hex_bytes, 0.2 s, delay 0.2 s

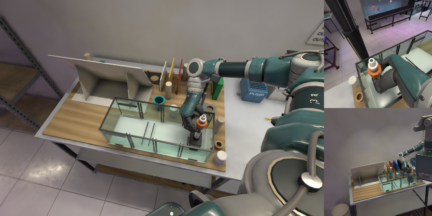R 143 552 299, 45 75 -48, -82 12 -56, 13, tips 15 32 124, 24 58 126, 6 61 125, -10 41 58, -21 41 53. Base. Head -28 54. Camera 702, 0 82 58, 100 0 0

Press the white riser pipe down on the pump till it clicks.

800800800800800800FFF800800800800800800800800800800800800800800800800800800800800
